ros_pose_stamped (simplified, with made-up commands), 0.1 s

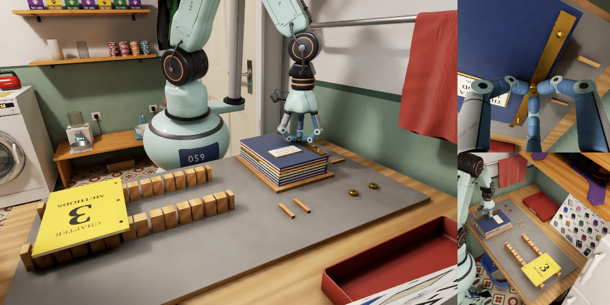R 306 222 78, 0 0 -100, 15 99 0, 14, tips 0 -15 132, 13 7 132, -13 8 132. Base. Camera 884 -243 363, -84 36 -40, 41 91 -4
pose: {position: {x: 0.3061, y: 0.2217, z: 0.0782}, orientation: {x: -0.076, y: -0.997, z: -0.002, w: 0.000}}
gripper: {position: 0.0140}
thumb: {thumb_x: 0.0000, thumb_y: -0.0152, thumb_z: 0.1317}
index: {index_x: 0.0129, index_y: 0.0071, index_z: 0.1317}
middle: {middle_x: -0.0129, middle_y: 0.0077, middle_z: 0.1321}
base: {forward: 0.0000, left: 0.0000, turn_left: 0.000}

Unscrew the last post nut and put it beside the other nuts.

pose: {position: {x: 0.3068, y: 0.2210, z: 0.0772}, orientation: {x: 0.185, y: -0.983, z: -0.002, w: 0.001}}
gripper: {position: 0.0004}
thumb: {thumb_x: 0.0000, thumb_y: -0.0073, thumb_z: 0.1268}
index: {index_x: 0.0014, index_y: 0.0012, index_z: 0.1243}
middle: {middle_x: -0.0008, middle_y: 0.0014, middle_z: 0.1238}
base: {forward: 0.0001, left: 0.0000, turn_left: 0.000}
